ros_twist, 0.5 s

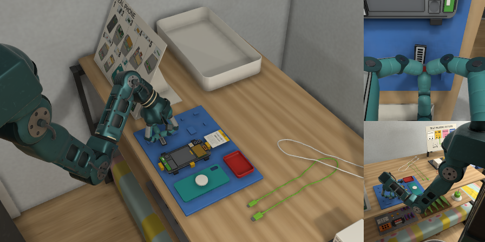R 491 -29 42, 0 0 -100, -47 88 0, 7, tips 0 -12 136, 10 6 137, -10 6 137. Base. Camera -262 -603 1041, 60 38 -70, 49 -87 -5

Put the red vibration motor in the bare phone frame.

twist: {linear: {x: -0.087, y: -0.101, z: -0.023}, angular: {x: 0.00, y: 0.00, z: 0.00}}
gripper: {position: 0.000}
thumb: {thumb_x: 0.000, thumb_y: 0.000, thumb_z: 0.000}
index: {index_x: 0.000, index_y: 0.000, index_z: 0.000}
middle: {middle_x: 0.000, middle_y: 0.000, middle_z: 0.000}
cmd_vel: {linear: {x: 0.000, y: 0.000}, angular: {z: 0.000}}
